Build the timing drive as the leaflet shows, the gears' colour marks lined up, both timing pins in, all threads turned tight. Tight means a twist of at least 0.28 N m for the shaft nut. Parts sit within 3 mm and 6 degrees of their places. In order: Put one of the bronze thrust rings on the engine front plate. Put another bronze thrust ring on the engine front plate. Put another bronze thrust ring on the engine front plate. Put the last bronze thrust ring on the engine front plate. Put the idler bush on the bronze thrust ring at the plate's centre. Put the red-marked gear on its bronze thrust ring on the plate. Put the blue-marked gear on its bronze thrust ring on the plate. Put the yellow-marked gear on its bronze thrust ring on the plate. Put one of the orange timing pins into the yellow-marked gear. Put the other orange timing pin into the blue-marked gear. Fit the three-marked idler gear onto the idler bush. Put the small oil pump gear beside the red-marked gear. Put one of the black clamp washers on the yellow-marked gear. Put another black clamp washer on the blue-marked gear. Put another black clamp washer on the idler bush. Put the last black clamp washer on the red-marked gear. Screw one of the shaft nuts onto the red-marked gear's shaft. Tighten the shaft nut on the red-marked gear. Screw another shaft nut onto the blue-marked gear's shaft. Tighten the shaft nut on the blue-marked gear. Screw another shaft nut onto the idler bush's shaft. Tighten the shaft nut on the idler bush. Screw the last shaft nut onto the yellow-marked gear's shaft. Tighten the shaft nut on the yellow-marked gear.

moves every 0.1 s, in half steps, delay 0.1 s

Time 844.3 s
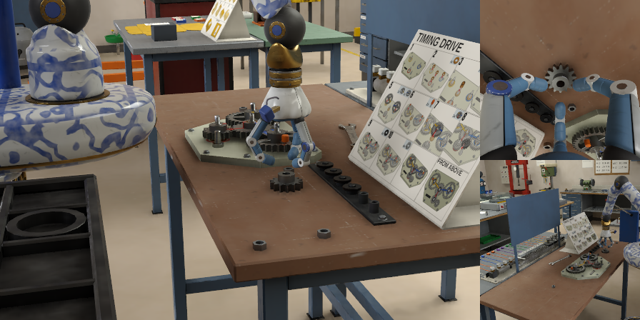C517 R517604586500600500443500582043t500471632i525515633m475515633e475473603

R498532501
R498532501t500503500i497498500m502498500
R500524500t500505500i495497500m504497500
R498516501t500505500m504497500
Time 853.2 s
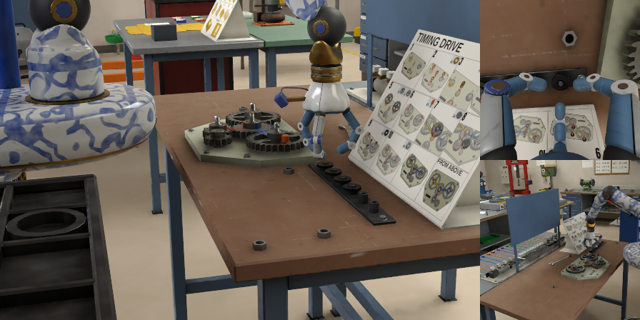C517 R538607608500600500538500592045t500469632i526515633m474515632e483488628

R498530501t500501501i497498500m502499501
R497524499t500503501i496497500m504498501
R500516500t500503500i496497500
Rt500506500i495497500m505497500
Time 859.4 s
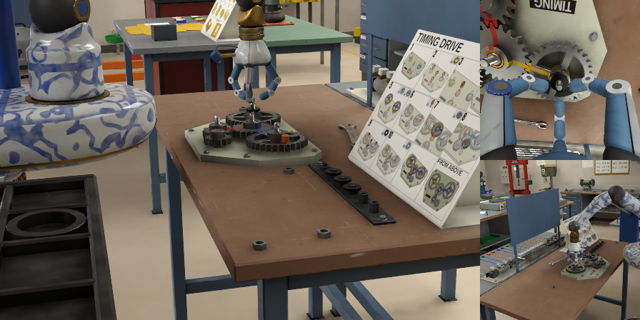C517 R504596696500600500519500598038t500471632i523512632m477512632e447483666

R548488366500506500500e535468449
R554498347501506502500
R549500362498506501500t500500501
R545500374498506501500
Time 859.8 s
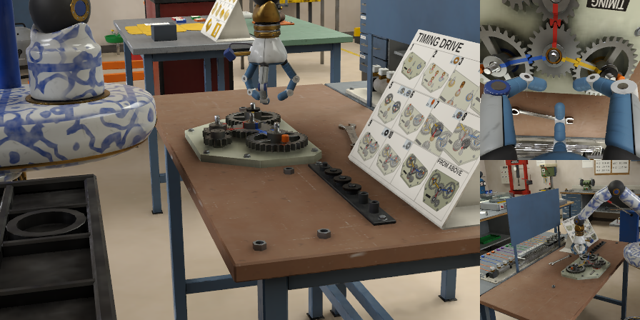C517 R513593670500600501523499597045t500470632i526515632m474515632e453476657

R544500372498506501500
R546500371500506500500e542498451
R546502373500508500500
R545510376498508501500
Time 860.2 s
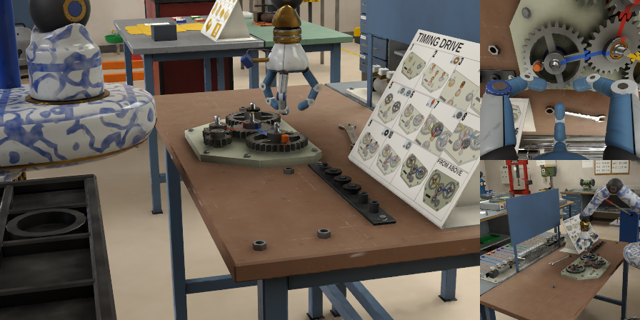C517 R523593644500600501527499596045t500470633i526515632m474515632e462474645

R546520373497508499500
R543526377499506498500
R543528381499506498500e553532445
R538528391500506500500e547536452
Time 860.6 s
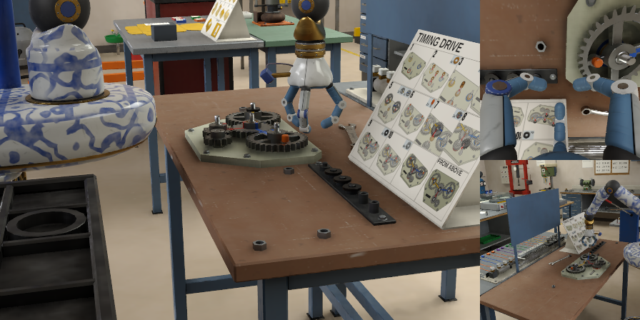C517 R532597618500600501532500595045t500470633i526515632m474515632e473478633

R533528408500506500500
R526528429499506498500
R519528447499506498500
R513522464
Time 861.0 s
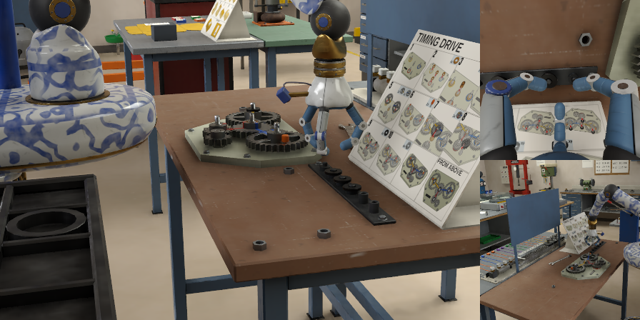C517 R539604600500600501536500593045t500470633i526515632m474515632e482486623

R507514478497504499500
R503506490
hold
hold
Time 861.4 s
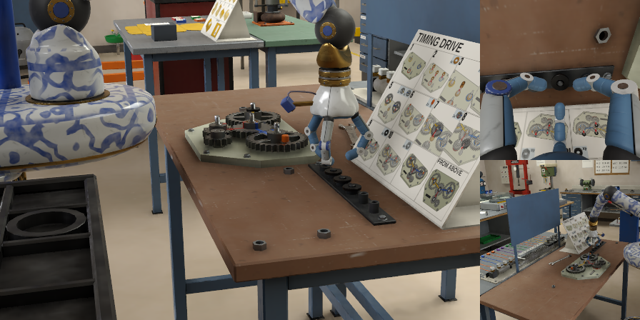C517 R540606596500600500538500593045t500470633i526515632m474515632e485489620

hold
hold
R500512500
R500524500
R501532502
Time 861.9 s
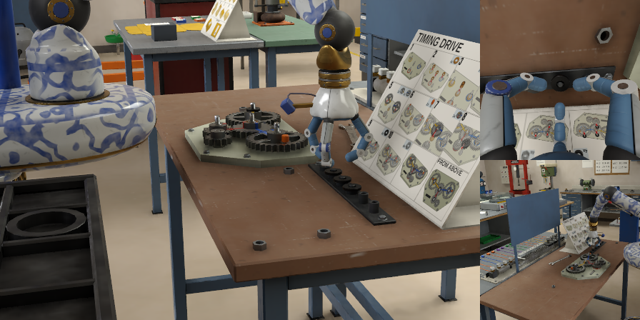C517 R540608596500600500538500593045t500470633i526515632m474515632e485489620

R501530502502500499500t500504500i498499500m502499500
R498524501t500506500i496498500m504498500
R500514500t500506500i496498500m504498500
R500506500t500504500i496498500m504498500
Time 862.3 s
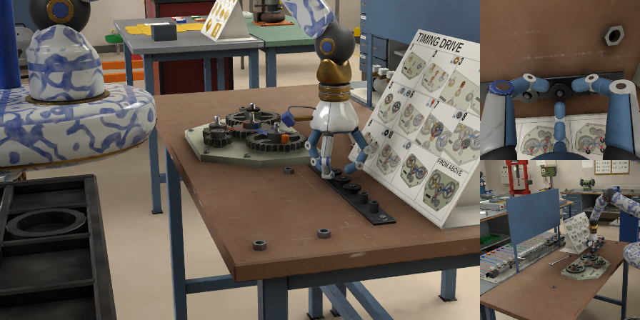C517 R540614596500600500538500593038t500474633i524514632m476514632e487493619

Rt500503500i496498500m504498500
Rt500503500i496498500m504498500
Rt500498500i501500500m504498500
Rt500500499i498499499m502499499
Rt500503497i494497496m505497496
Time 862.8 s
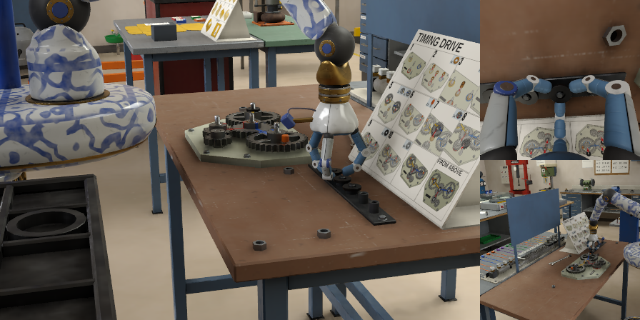C517 R540614596500600500538500593031t500477633i521512633m480512633e488494619

Ri492496496m506497496
hold
R500498500i494497497
R500486500
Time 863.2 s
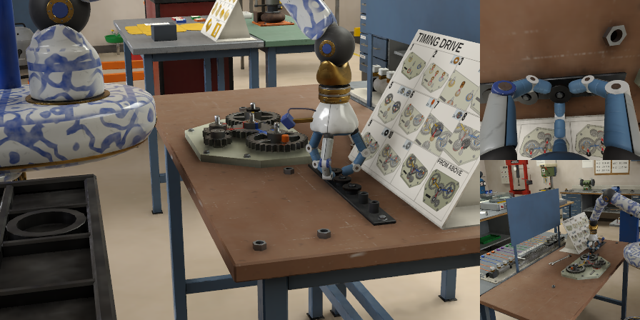C517 R540614596500600500538500592029t500477632i520511632m481511632e488494619

R499470503
R494452508
R486440522e473460525
R471442557
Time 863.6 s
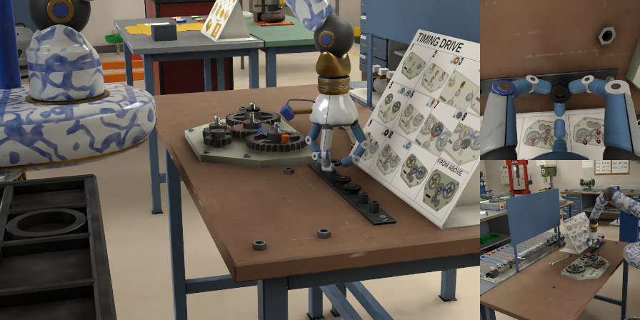C517 R540609597500600500538499592029t500477632i520511632m481511632e485489620

R455452590t500504498i493497497m506497497
R446460604i492496496m507497496
R444464605t500505498m508496496
R446466604
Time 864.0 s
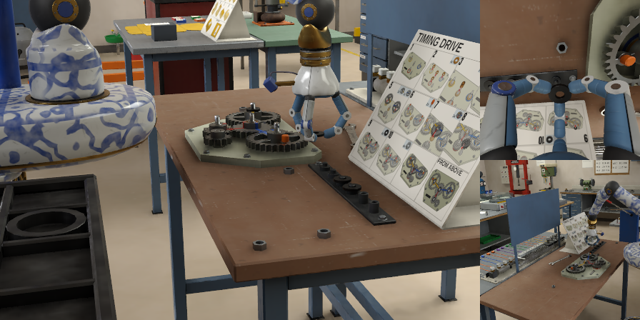C517 R531598612501600500538499593029t500477632i520511632m481510632e475479630

R448470599e442470552
R455486588
R461504575t500504498i493496496m507498497
R471518555t500503499i494497497m505498498
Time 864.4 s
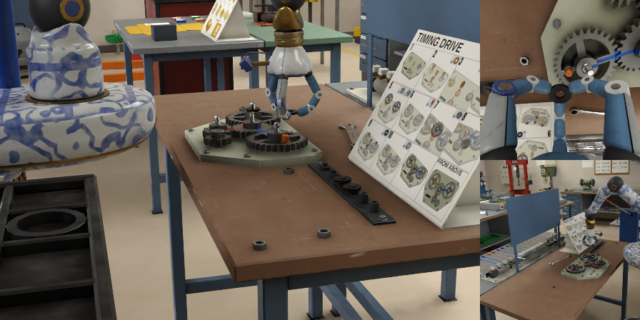C517 R521592633501600500538500593029t500478632i520511632m481510631e463472640

R479524541
R486522526
R493514515
R496506508
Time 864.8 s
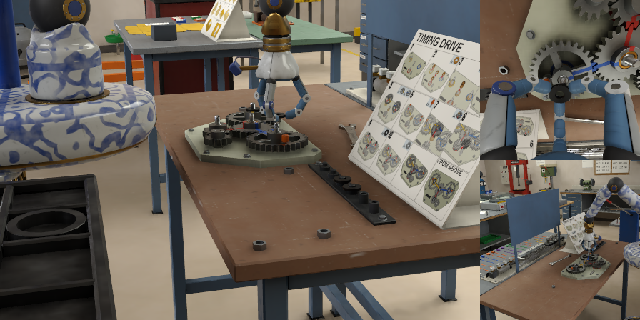C517 R516597642500600500538500593029t500477632i520511632m481510632e461473645

hold
hold
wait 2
R500502500
R500506500
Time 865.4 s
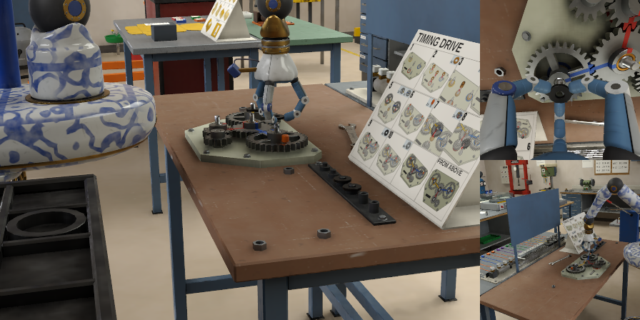C517 R515597643500600500538500593029t500477632i520511632m481510632e461473645

R500510500
R500510500
R500510500
R500510500
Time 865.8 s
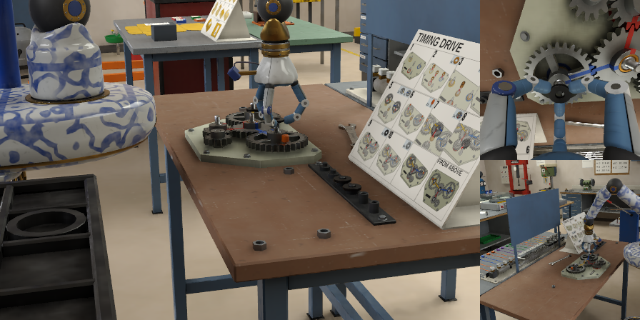C517 R515599643500600500538500593029t500477632i520511632m481510632e462475645

R500510500
R500510500
R500510500
R500512500
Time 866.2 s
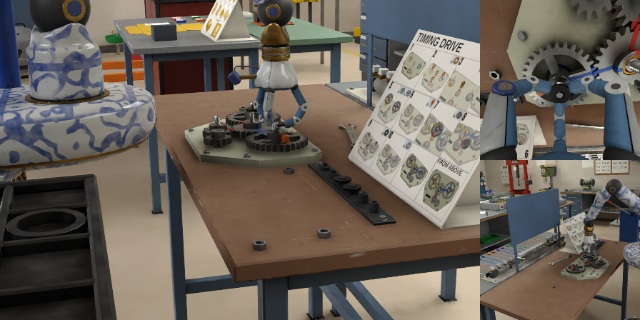C517 R515602643500600500538500593029t500477632i520511632m481510632e464476646

hold
hold
R500500500
hold
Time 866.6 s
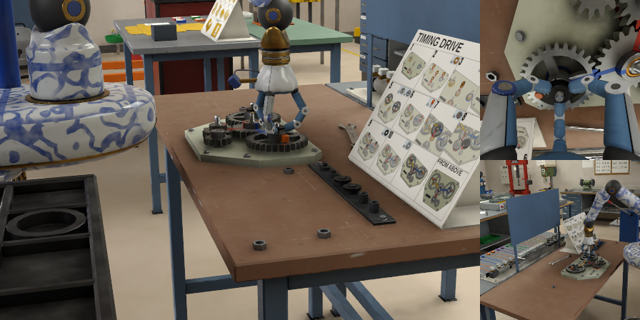C517 R515603643500600500538500593029t500477632i520511632m481510632e464477646

hold
Rt500502499i497499499m503499499
Rt500500501i499500500m501500500
R500498500t500499500i501500500m499500500
R500494500t500498500i501501500m499501500
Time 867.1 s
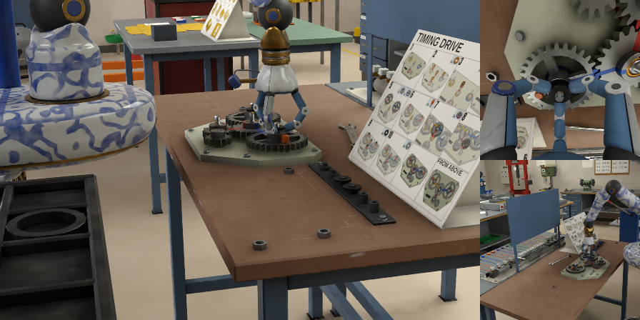C517 R515603643500600500538500593031t500477633i521512632m480511632e464477646

R499480498t500498499i502501499m498501499
R499466498t500500499i499500499m500500499
R499454496t500495500i504502500m495503500e474480499
R507454485i504503501
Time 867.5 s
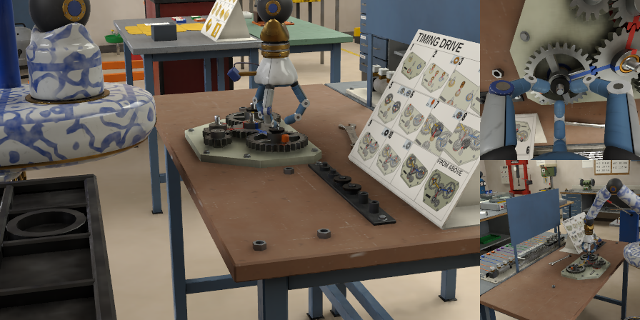C517 R515598643500600500538499593034t500475632i522512632m479511632e462474645

R534474429m496503501
R562500370
R568518351i501501500
R561522366e565534439
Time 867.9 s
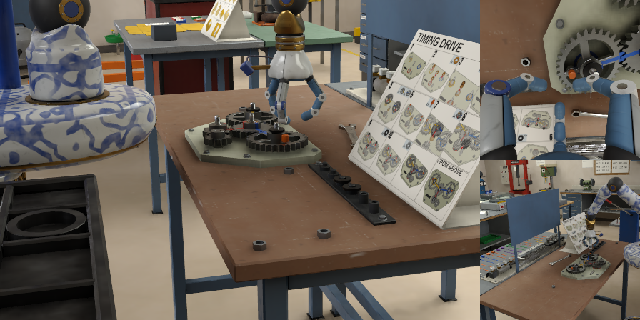C517 R524595625500600500538500592044t500470632i526515633m474515633e466473638

R555522379e559538445
R554522381
R549524392
R542524409
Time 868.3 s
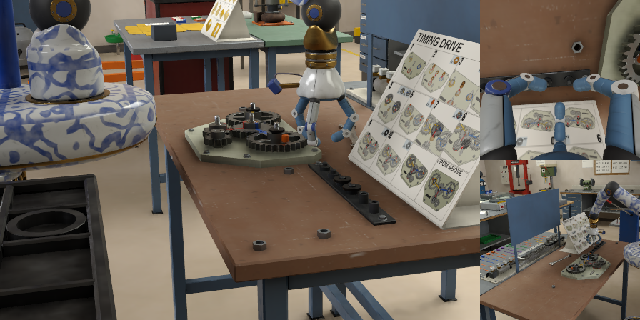C517 R536599599499600501538500593044t500470632i526515633m474515633e479481625

R532528429
R524528447
R515522465
R510514480
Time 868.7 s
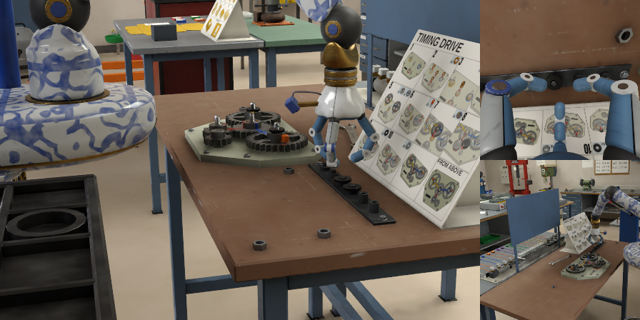C517 R542605585499600501538500593044t500470632i526515633m474515633e486489614

R505506490
R501502497
hold
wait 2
R501512502
